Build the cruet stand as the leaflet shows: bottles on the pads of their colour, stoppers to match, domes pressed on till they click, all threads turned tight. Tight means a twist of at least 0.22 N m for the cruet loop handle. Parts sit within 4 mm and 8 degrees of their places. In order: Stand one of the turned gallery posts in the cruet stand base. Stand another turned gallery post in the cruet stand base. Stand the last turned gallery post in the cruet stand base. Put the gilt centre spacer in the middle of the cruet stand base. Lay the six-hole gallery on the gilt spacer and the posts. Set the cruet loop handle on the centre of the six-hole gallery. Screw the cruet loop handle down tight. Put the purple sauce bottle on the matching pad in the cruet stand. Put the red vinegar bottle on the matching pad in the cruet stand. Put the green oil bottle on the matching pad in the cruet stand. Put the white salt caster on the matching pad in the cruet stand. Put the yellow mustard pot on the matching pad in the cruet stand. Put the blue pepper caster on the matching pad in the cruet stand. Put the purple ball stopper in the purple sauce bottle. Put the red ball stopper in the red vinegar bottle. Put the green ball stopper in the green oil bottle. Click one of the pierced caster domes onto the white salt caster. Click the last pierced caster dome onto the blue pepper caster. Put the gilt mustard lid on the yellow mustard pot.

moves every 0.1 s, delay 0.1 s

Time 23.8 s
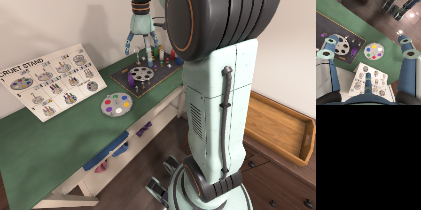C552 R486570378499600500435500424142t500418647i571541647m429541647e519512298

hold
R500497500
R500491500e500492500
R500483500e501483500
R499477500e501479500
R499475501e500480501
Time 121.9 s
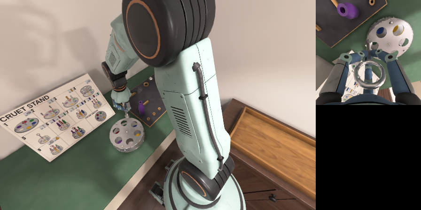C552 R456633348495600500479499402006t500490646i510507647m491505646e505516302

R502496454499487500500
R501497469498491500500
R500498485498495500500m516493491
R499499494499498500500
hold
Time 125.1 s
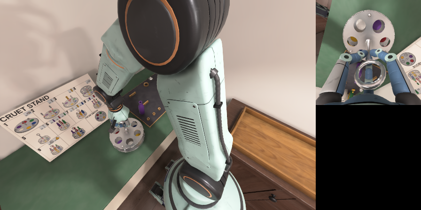C552 R457639329499600502419497558006t500490646i511506647m492507646e506513294

hold
Rt499513493m513490492
R499501500t499510495i483494491m510493494
Rt500503498i494498497m503498498
Rt500499500i501500500m499501500
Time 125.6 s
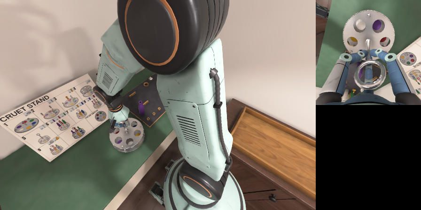C552 R457639329499600502419498558007t500490647i511506647m491507647e506513294

Rt500497500i503502500m497502500
Rt500495500i504503500m496503500
R500500500499500499500t500483499i514509499m485508499
R500500500t500474499i521513499m477512500
Rt500476499i519511499m479511500
Rt500486500i512507500
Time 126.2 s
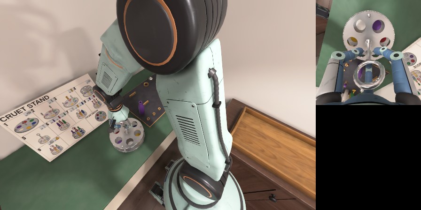C552 R457639329500600502419499559039t500472646i524514647m478514646e506513294

Rt500495501m494503500
R500500500499500500500
hold
R500500499m499500500
R500500499500500499500
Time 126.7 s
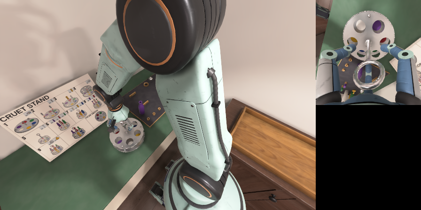C552 R457639329500600501419499558067t500458647i536521647m465521646e506513294

R500500500499503499500
R500500500500519500500
R500499500500533500500
R500493500500525500500
R500486500
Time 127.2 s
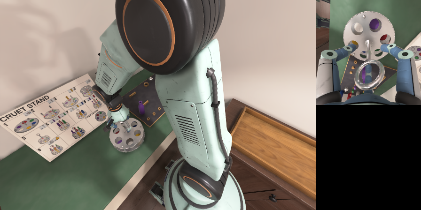C552 R457639329501600500437500578067t500458647i536521647m464521646e506513294

R500479500500501500500
R500474500
R500476500500500500500
R498482501499500499500
R489494505493498495500
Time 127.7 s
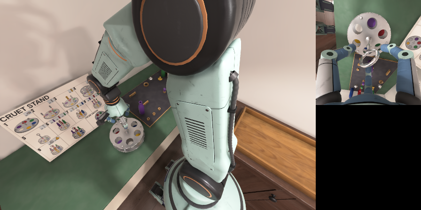C552 R457628329500600500444500583067t500458647i536521647m464521646e512510290

R480506508486496490500
R475512510483494488500
R476512509485492488500
R481507511491492493500
R486502514497492498500
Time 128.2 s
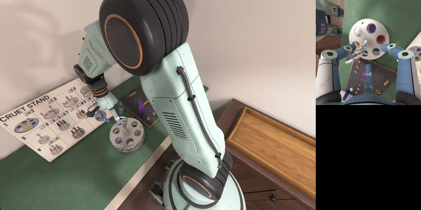C552 R448629332518596479439528574067t500458647i536521647m464521646e495521302

R495500517500491500500
R502500518500491500500t500502499
R509501515500492500500t500503499
R516501509500492500500
R520500500500491500500
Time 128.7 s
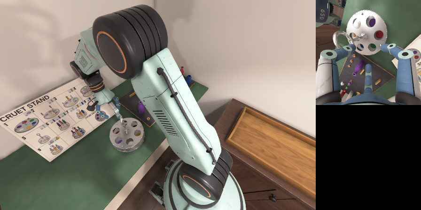C552 R446630340524595480429531563067t500459646i536521647m464521646e490526308

R519500491500491500500
R513499483500491500500
R507500478500492500500t500497501
R499500477500492500500t500496501
R491500478500492500500t500496501
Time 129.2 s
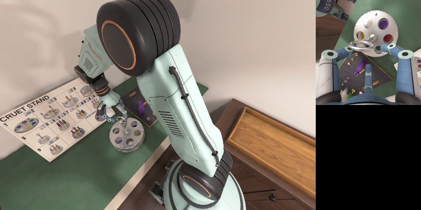C552 R454630335527595484419531550065t500461646i536521647m464521646e495521303

R484500482500492500500
R479500489500492500500t500498500
R478501497500491500500
R479501504500491500500
R485500511500492500500t500503499
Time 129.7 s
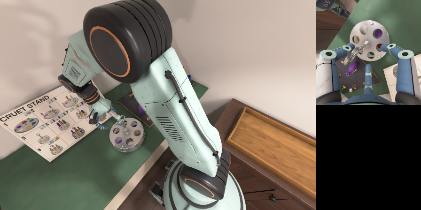C552 R445630327529595489412531536069t500455647i536521647m464521646e490522300

R491500516500492500500
R500500518500492500500t500504499
R508500517500492500500t500504500
R515500511500492500500
R520500503500491500500
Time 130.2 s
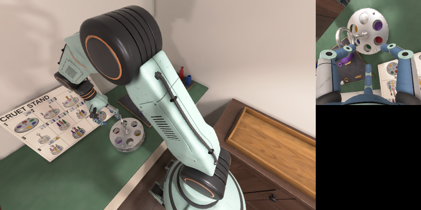C552 R443630335530595493408531522066t500459646i536521647m464521646e488525303

R521500494500491500500
R518500486500491500500t500497501
R511500480500491500500
R505500476500492500500t500496501
R497500477500492499500t500496500
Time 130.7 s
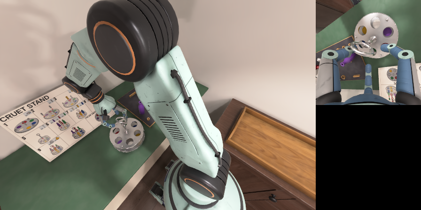C552 R452630331531595499405531506065t500461647i536521647m464521646e494520298

R489500479499492499500
R483501485499492500500
R480500492500492500500
R480500501500492500500t500502500
R482500508500492500500t500504500
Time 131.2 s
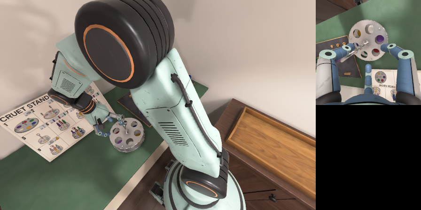C552 R446630322532595503406532491069t500455647i536521647m464521646e491520294

R489501515500492500500
R498501518500491500500t500504499
R507500517500491501500t500503499
R514500514500491501500
R520500506500491500500
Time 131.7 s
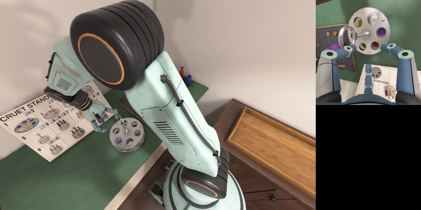C552 R442630329530595508408531476066t500460646i536521647m464521646e489522296

R522500498500492500500t500498501
R521500490500492500500t500497501
R517499483500491500500t500496501
R509499478500491500500
R502500476500492499500t500497500
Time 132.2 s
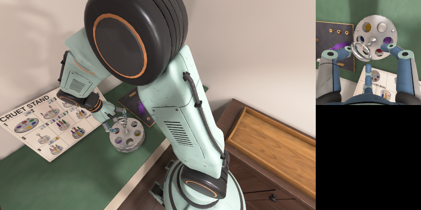C552 R452630327528595513413531461066t500460647i536521647m464521646e497517293

R494501478500492499500
R487500483500492500500
R483500490499492500500t500502500
R481500497499492500500t500503500
R483501506500492500500t500504500
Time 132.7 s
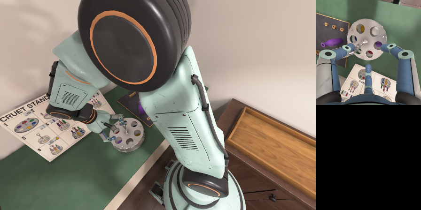C552 R448630317526595517421532447069t500455647i536521647m464521646e496516289

R486500513499492501500t500504500
R495498518496492505500t500503500
R504495520493491509500
R514493516491491510500
R519492511490492510500t500499500
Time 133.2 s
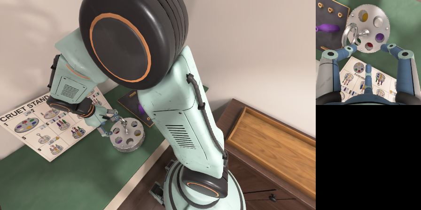C552 R444630324517597515429523434065t500461647i536521647m464521646e498516291

R519493506490494509500t500498500
R516494503491496508500t500497500
R509496501494498505500t500496500
R503498500498499502500
Rt500497500
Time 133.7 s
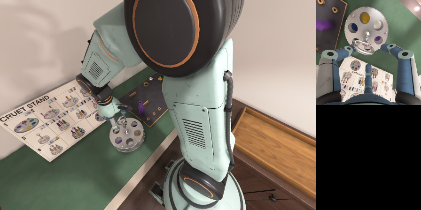C552 R451626327501600500434501425066t500460647i536521647m464521646e509511291

hold
R500500500500504500500t500505500i495497500m505497500
R502501504500522500500t500512500i490494500m510494500
R504503507500542500500
R505503506500550500500t500508498i490494497m509495497
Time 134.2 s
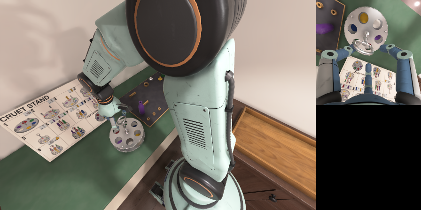C552 R451626328500600500424500435058t500462647i532518647m468518647e509511291

R506503505501552500500t500518494i478487490m521488491
R507503505501553500500t500525489i471483483m529483484
R507503504500553500500t500519493i480488490m521488490
R507501503500551500500t500487506i517510508m484509508
R507499502501552500500t500477510i525517512m474516513
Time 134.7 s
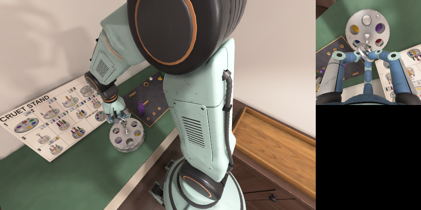C552 R455628331500600500403500526000t500489638i506502637m495502636e510511292

R507499500501551500500t500476508i527518510m480512509
R508500498501552500500t500486503i508505502m493504502
R508500497501552500500t500493500i498499499
R507500497500553500500t500500498i495497498
R505500496500552500500t500507498i496498499
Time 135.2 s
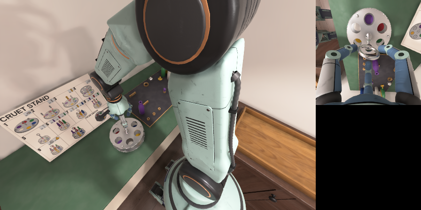C552 R459628331500600500469500595052t500461649i529517648m474515647e512510290

R504500495500551500500t500506498i495498498m503499499
R503500495500547500500t500513497i485493495m512493496
R502500496501541500500t500520493i474488489m521488490
R501500497501534499500t500526490i467485484m524486486
R502499498500526499500t500524491i472489487m514492491
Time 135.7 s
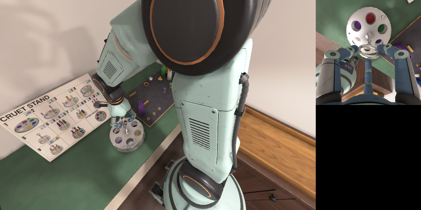C552 R460628328500600500557500582041t500464647i529513647m485509643e514510289

R503499501500517500500t500517495i488499496m500500501
R503499502500510501500t500508498i500505503m490506508
Rt500504499i502507503m487508508
Rt500498500i501509502m489507505
Rt500496501i501510502m491505503
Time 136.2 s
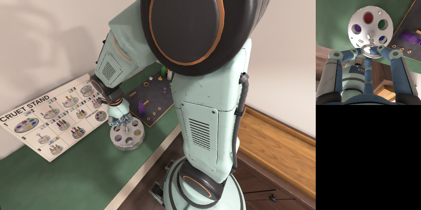C552 R460628327500600500577500563021t500476644i520502643m490506641e514510289

Rt500495501i501510502m493504502
R503499501t500496501i502511502m495503502
Rt500498501i505511503m493504502
R502499502500498500500t500495501i508514503m491505502
R501499507500483500500t500496501i507515503m492504501
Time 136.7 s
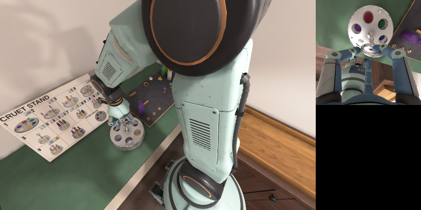C552 R460628327500600500578500563038t500470646i526505645m479513645e514510289

R500499511500468500500i505515502
R500499510500464500500i503512501
R500498506500469500500i499503500
R499498502500480500500i497496499
R499499501500491500500
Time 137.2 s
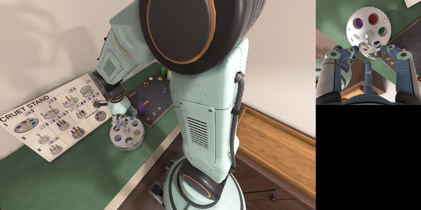C552 R460627331500600500538500593055t500467647i533523648m471517646e513510290

Ri498496499
R500500500500499500500
Ri499499500
hold
hold
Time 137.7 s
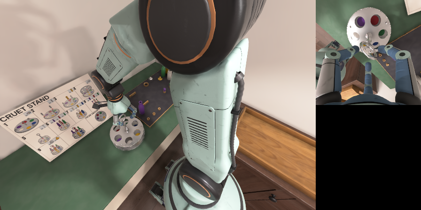C552 R460627331500600500530500596051t500467647i530517646m471517646e513510290

R501502501500502500500t500503499i497498499m503498499
R501504501500504501500t500512496i486491495m515492495
R500503500500506501500t500504499i495497499m505497499
R500501499500508500500t500512496i484491494m515491494
R500500498500514500500t500496503i505503503m495503503
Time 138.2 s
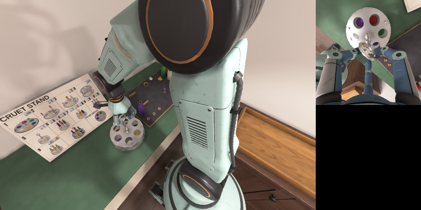C552 R460628332499600500536500593033t500474644i521512644m479512644e513510290

R500500497500521500500
R501500496500524500500t500493503i509506504
R501500497500524500500i506505501
R499500498500521500500t500498500i503504501
R498500499500517500500t500497500
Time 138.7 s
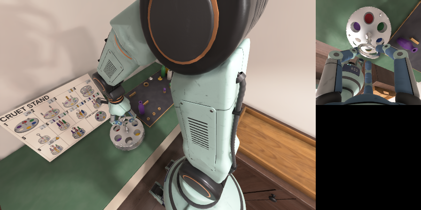C552 R460628330500600500569500572043t500472646i530512647m475514647e513510290

R499500500500512500500i498505500
R499500500500508500500t500496501i496504500
Rt500496501i494504500
R498499502501502500500i493504499
Rt500495501i491504499
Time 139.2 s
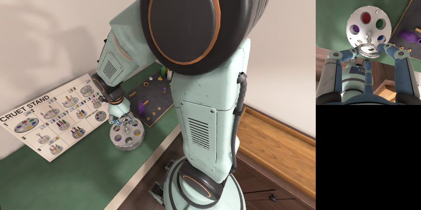C552 R460628329500600500580500560045t500472646i532514648m475514647e513510290

R499500501i491505499
Rt500495501i490505499
Ri490505498
Ri489505498
R499500501500498500500t500495502i489504498
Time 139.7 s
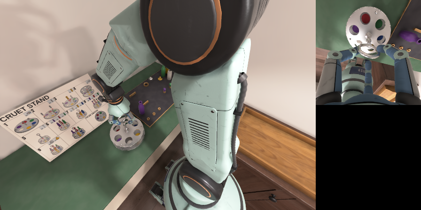C552 R460628329500600501580500560044t500471646i529515647m475514647e513510289

R500500503499483500500i489504498
R501499505499468500500t500494502i489504498
R501498505500463500500i491502498
R501496504500466500500t500502499i494501498
R501489502500480500500t500504499i502498500
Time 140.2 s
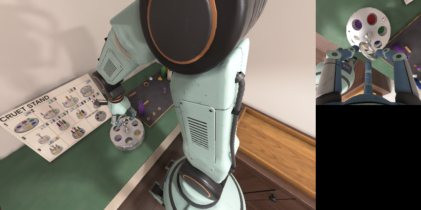C552 R460628331500600500544500590044t500466648i518519646m475514647e513510290

R500481501t500504499i507496501
R500476500i508496501
R501477502i505498501
R505483515501505499500
R509491530501511498500
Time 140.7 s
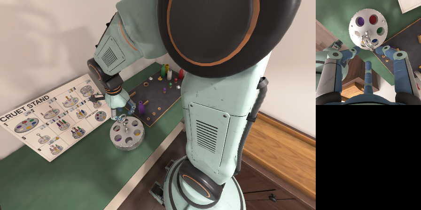C552 R460617333499600500534500594043t500470647i525515646m475514647e518508287

R513505543501514498500
R516517550502515499500
R517524551503515499500
R517528551503515498500
R515534546503515498500
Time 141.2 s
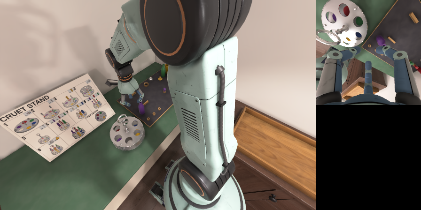C552 R468623358502600503558496581043t500470647i525515646m475514647e512512297

R513537538503513499500
R508532523502509500500
R504524510502505500500
R501514502
R500508500
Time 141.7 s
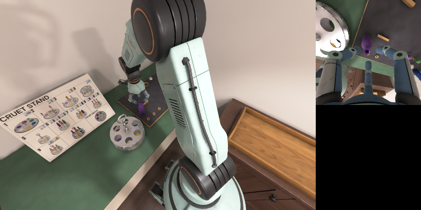C552 R473639372505600504571494570043t500470647i525515647m475515647e505521312

hold
hold
hold
R500513498500501500500t500506500i496498500m504497500
R500524497
R500518499t500506500i496497500m505497500
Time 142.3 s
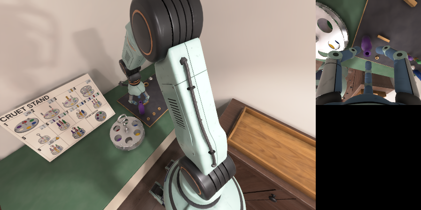C552 R473642372505600505572493569041t500472647i525514647m476514647e504522314

R500505500t500506500i496497500m505498500
Rt500506500i496497500m505498500
Rt500506500i496498500m505497500
Rt500506500i496498500m505497500
Rt500506500i496498500m505497500
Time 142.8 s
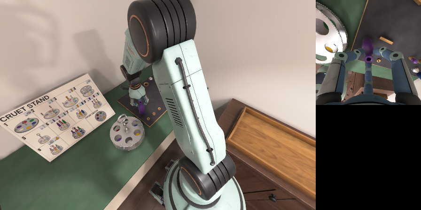C552 R473647371505600505572493569023t500482647i518510647m483510647e503524316

Rt500506500i496498500m502499500
Rt500500499i495498500m500500499
Rt500503498i498499499m503497498
R500498500t500509495i492495495m512492494
R500486500t500514494i487492492m517490491
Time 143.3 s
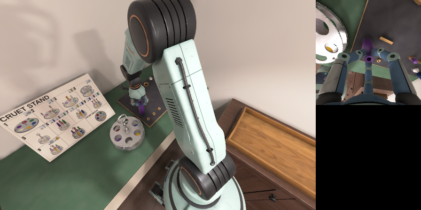C552 R473647371505600505572493569017t500485647i514509647m484509647e503524316

R500471500
R500454500m516490491
R500441500t500513493i485491491m518489489
R500436499t500515492i483490490m520487488
R499435498t500517491i481489488m521486486
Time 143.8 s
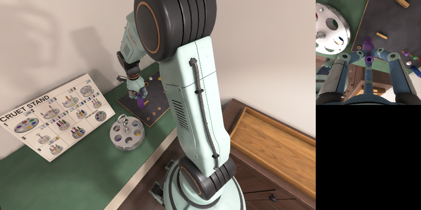C552 R473628371504600505572493569014t500487647i514508646m486509647e508517307

R494439489
R487447476
R479463461499500500500t500516491i482490489m521487487
R473477449
R470484444499500501500
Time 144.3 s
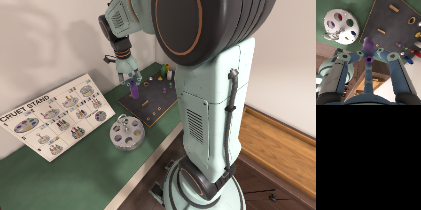C552 R468598361504600505572494569013t500488646i513507646m486509647e516510292

R470485444
R470484442
R470487443498500501500
R473503450
R479524461
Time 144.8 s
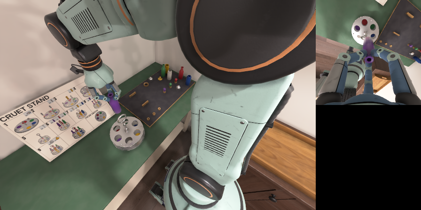C552 R452590329503600505572495570013t500488646i513507646m486509647e522507283

R487545477
R495560492
R499565500
R500562501499500501500
R501549500
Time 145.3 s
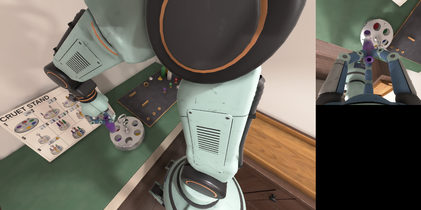C552 R446614318503600503572495570013t500488646i513508646m486509647e513509286

R501533500i481491489m521486487
R501517500500500501500
R500507500
R500503500t499513493i480495489m522485485
hold
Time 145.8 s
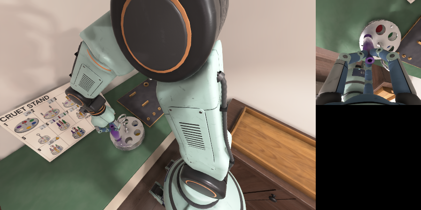C552 R446630319502600503572496569012t500490645i513505645m485509648e506512290

hold
Ri480496490m523485485
hold
hold
R497507500500500497500
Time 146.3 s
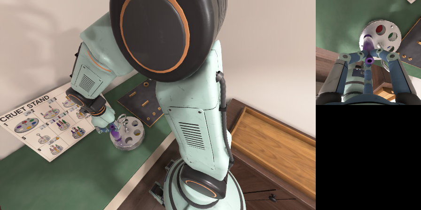C552 R446630319502600503572497569012t500490645i512507645m483508648e506512290

R494514501500500494500t499512494i482495490m525487484
R494514501
R498510500t499512494m526488484
R501511500
R501515500t499512494m527488484
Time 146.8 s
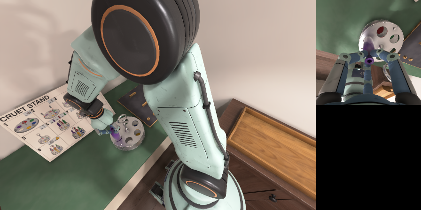C552 R445636319508600503572493569012t500490645i511507645m483508648e499515292

R500520500t499512494
R499521500t499511494m527488483
R500517500t498511494
R500510500t498511494
R500505500t498511494
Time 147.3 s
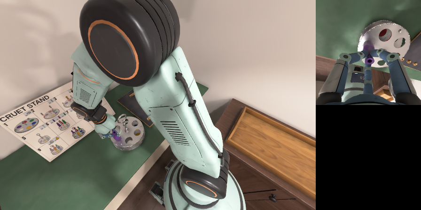C552 R445646319508600503572493569012t500490645i512508645m483509648e493519295

Rt498510495m527488483
Rt498510495
Rt498510495m527488483
Rt499508496i486496493m521490488
Rt500503499i495499498m508497497
Rt500499500i501500500m499500500
Rt500497500i503501500m498501500
Rt500495500i504502500m496502500
